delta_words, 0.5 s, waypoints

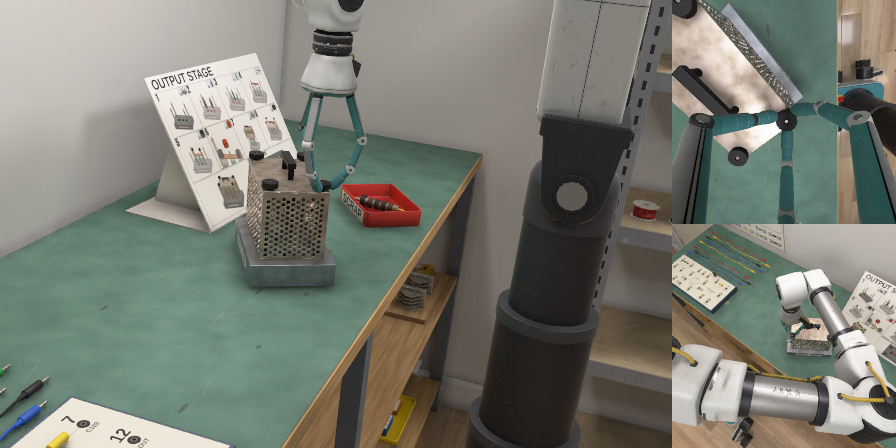R 12 388 1190, 0 100 0, 55 -1 -83, 21, tips 0 -15 197, 20 5 200, -11 11 199. Base. Camera 560, 3 36 93, 100 -9 0

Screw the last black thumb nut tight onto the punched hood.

R right 2 up 39 tipaway 0 open 14t500488502i507507500m488504500 B500501500
